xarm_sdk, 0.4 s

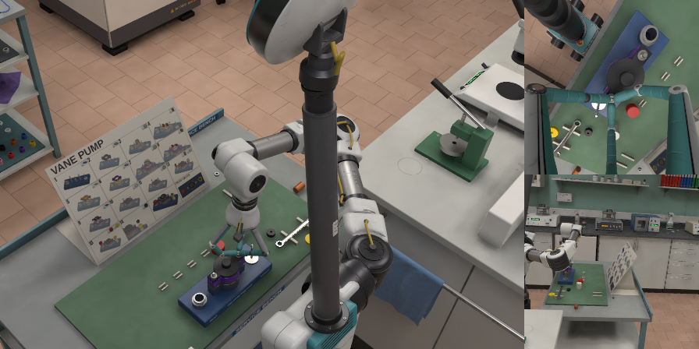R 368 -91 93, 0 8 -100, 99 10 1, 7, tips 0 -9 166, 9 5 168, -9 5 167. Camera -281 596 1375, 45 -53 -72, -73 -68 5
arm.set_servo_cartesian([367.9, -91.3, 92.7, 179.6, -4.7, 95.9])
arm.set_gripper_position(32)
arm.move_thumb(0.0, -8.7, 166.5)
arm.move_index(9.1, 5.0, 167.5)
arm.move_middle(-8.9, 4.8, 167.4)

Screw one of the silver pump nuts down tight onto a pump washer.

arm.set_servo_cartesian([367.0, -90.8, 92.5, 184.0, -2.5, 31.7])
arm.set_gripper_position(0)
arm.move_thumb(0.0, -7.2, 165.5)
arm.move_index(4.2, 2.1, 164.6)
arm.move_middle(-3.1, 2.5, 164.7)
